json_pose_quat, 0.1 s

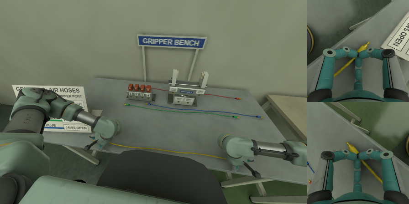R 312 -413 9, 1 -57 -82, 0 82 -57, 5, tips 0 -11 130, 10 5 132, -9 3 131. L 305 373 10, 0 57 -82, 0 82 57, 6, tips 0 12 130, 10 -4 132, -10 -4 132. Base. Camera 104 12 625, 68 10 -73, 15 -99 0
{"right": {"position": [0.312, -0.413, 0.009], "rotation": [0.002, -0.001, 0.954, -0.300], "gripper": 0.005, "thumb": [0.000, -0.011, 0.130], "index": [0.010, 0.005, 0.132], "middle": [-0.009, 0.003, 0.131]}, "left": {"position": [0.305, 0.373, 0.010], "rotation": [0.001, 0.003, -0.954, -0.301], "gripper": 0.006, "thumb": [0.000, 0.012, 0.130], "index": [0.010, -0.004, 0.132], "middle": [-0.010, -0.004, 0.132]}, "base": [0.000, 0.000, 0.000]}

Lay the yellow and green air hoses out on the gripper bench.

{"right": {"gripper": 0.029, "thumb": [0.000, -0.023, 0.133], "index": [0.020, 0.012, 0.133], "middle": [-0.021, 0.012, 0.133]}, "left": {"gripper": 0.029, "thumb": [0.000, 0.024, 0.134], "index": [0.020, -0.012, 0.133], "middle": [-0.020, -0.013, 0.133]}}
